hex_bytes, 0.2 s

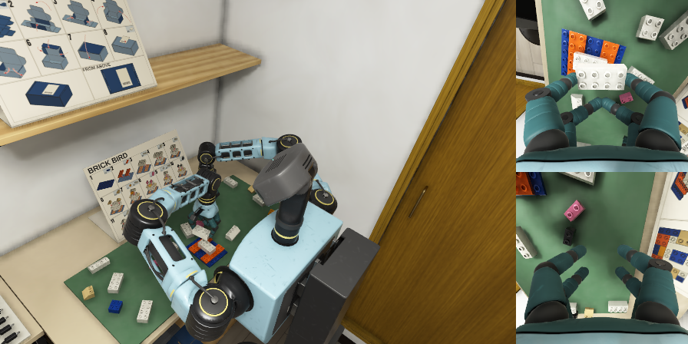R -92 937 1047, 0 100 0, -78 0 63, 41, tips 18 -29 131, 19 28 131, -19 28 131, -19 -29 131. L -69 922 870, 0 100 0, -91 0 42, 56, tips 19 35 131, 19 -38 131, -19 -5 124, -19 6 124. Base. Camera 1027, 8 59 80, 99 -14 0

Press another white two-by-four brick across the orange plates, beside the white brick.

800800800800800800A2A80080080080080080080080080080080080072F73882A80F80A950A0D800800800800800800800800800800800800800800800
